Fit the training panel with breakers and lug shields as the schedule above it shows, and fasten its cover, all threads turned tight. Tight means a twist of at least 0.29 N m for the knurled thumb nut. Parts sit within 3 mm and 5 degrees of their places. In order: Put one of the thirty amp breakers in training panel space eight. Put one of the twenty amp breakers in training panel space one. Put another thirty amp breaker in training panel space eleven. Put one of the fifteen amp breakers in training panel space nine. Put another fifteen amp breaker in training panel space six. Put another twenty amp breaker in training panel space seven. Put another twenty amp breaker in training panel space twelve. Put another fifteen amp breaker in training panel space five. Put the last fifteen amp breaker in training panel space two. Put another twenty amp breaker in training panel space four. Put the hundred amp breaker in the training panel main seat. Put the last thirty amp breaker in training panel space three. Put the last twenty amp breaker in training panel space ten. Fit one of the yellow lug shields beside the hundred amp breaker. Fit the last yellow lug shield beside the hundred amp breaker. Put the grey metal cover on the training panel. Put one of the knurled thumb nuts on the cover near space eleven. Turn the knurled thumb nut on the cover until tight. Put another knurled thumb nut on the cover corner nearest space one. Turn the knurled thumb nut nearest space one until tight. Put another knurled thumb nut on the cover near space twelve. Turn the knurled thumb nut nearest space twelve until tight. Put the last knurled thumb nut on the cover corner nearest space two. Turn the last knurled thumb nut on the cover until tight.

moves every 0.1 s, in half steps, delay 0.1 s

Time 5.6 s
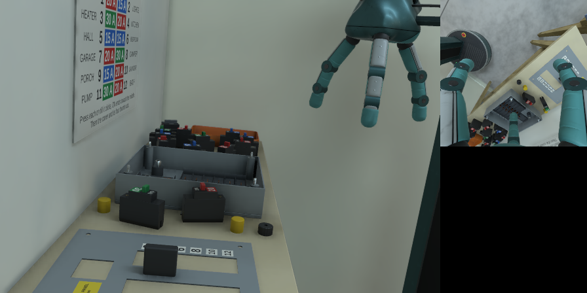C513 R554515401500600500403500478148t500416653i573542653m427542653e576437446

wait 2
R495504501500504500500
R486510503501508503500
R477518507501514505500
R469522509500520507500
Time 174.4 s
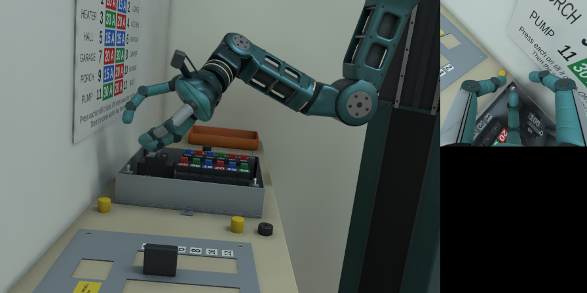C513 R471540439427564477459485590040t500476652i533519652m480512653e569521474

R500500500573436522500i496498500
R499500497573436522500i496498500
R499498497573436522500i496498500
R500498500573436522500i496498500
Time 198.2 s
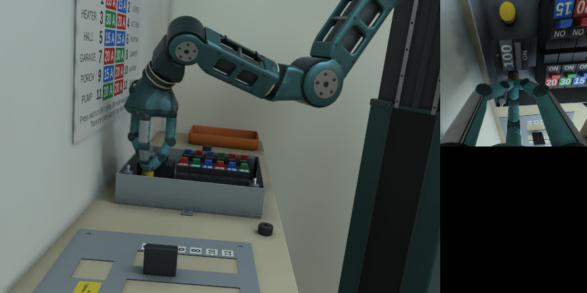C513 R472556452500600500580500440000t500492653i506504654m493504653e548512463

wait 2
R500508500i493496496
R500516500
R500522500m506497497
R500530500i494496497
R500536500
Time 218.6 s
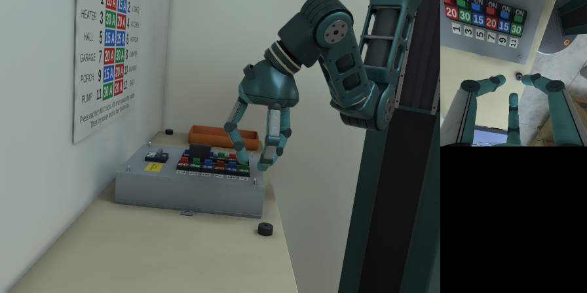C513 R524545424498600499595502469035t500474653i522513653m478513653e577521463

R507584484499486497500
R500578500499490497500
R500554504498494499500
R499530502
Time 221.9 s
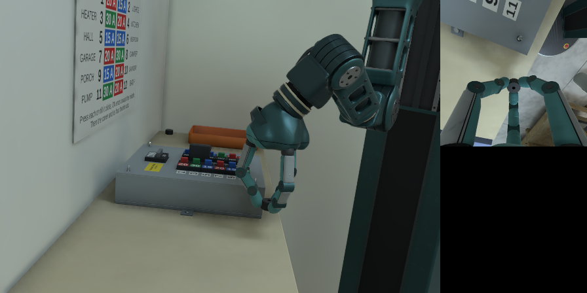C513 R527553420499600499598500480019t500483652i516509652m485509652e579521466

R496422523501472498500t500511495i486492493m513492493
R489456549501464498500t500513494i484491491m515491492
R484488574502462501500
R482512580502466501500t500511495i486492493m513492493
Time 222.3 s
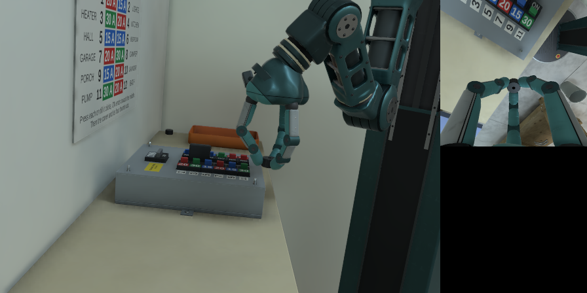C513 R524542429500600500600500504019t500483652i515509652m485509652e580522469

R486526571500472500500t500513494i484491491m515492492
R492536542500482500500
R497538512
R500528500t500509496i489493495m510494495
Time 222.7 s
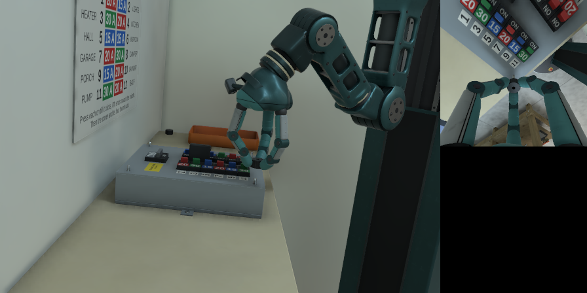C513 R522549439500600500598500518019t500483652i515509652m485509652e587522476

R501514498
Ri489493495
R500500500i489493494
hold
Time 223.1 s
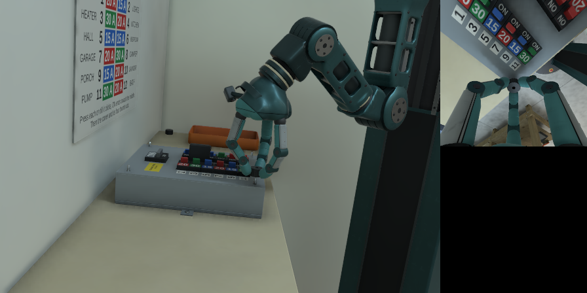C513 R523551439500600500598500518019t500483652i516509652m485509652e588522477

hold
R500502500498500499500
R500506500
R499512502498500499500
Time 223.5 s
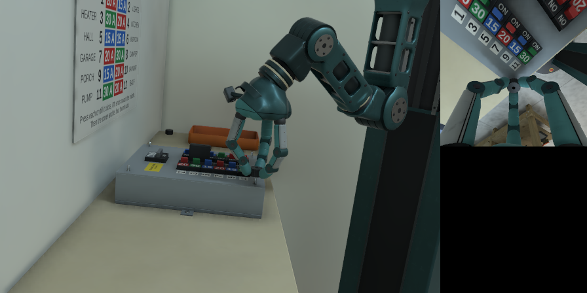C513 R523551439500600499598500518019t500483652i516509652m485509652e588522477

R499514502
R500514500
R500512500500508500500
R500508500500544500500
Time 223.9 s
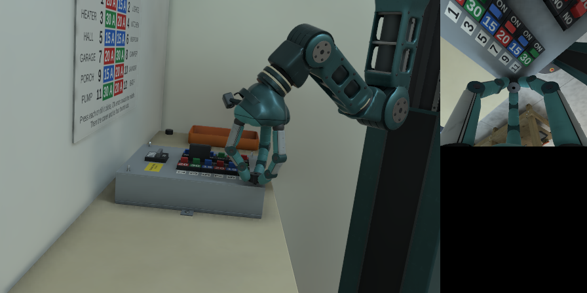C513 R522554439501600499599500516019t500483652i516509652m485509652e589522478

R500504500500582500500
R500504500500602500500t500510496i488492494m512493494
R498502499500600500500t500512495i486491493m513492493
R498502499502564501500t500513494i485490492m515491492
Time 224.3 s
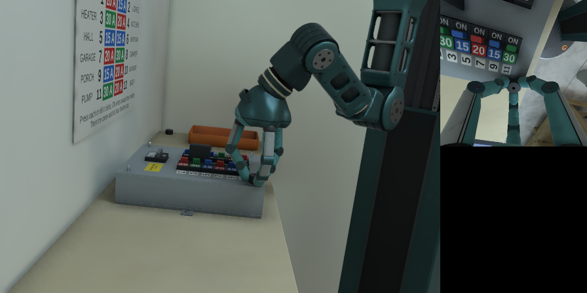C513 R522554439499600498588500452019t500483652i516509652m485509652e583522473

Ri485490491
R500502500501504498500i484490491
Ri484490491
hold
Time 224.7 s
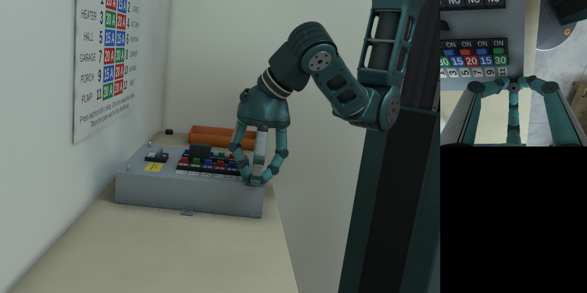C513 R522554439499600499582500443019t500483652i515509652m485509652e581522471

Rt500509496i488493494m511493494
Rt500503498i496497498m504498498
Rt500499500i501500500m499500500
Rt500499500
Rt500498500i501501500m499501500
Rt500498500i502501500m498501500
Rt500494500i504503500m495503500
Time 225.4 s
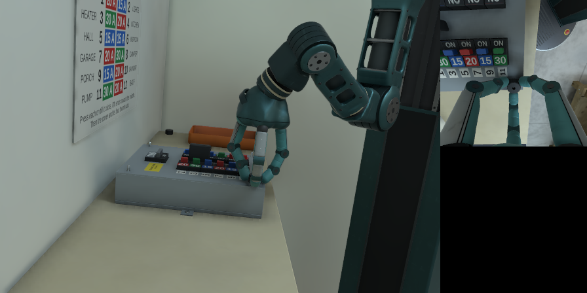C513 R522554439500600499582500443024t500480652i518510652m483510652e581522471

Rt500495500
Rm497502500
hold
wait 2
R500500500500456500500
